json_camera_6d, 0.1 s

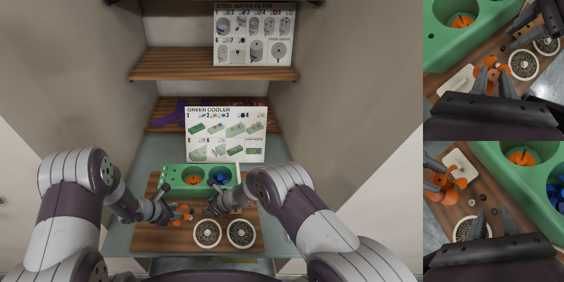R -15 268 795, -50 39 77, 49 -60 63, 34. L -134 270 743, 47 32 82, 62 55 -56, 28. Base. Camera 816, 0 -72 -69
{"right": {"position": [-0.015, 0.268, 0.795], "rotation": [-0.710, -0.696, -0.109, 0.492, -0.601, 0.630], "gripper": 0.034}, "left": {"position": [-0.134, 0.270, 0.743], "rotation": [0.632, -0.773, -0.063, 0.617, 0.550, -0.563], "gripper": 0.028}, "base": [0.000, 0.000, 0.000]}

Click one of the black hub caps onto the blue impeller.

{"right": {"position": [-0.023, 0.272, 0.802], "rotation": [-0.708, -0.697, -0.113, 0.493, -0.602, 0.627], "gripper": 0.034}, "left": {"position": [-0.121, 0.220, 0.762], "rotation": [0.629, -0.775, -0.071, 0.617, 0.552, -0.562], "gripper": 0.000}, "base": [0.000, 0.000, 0.000]}
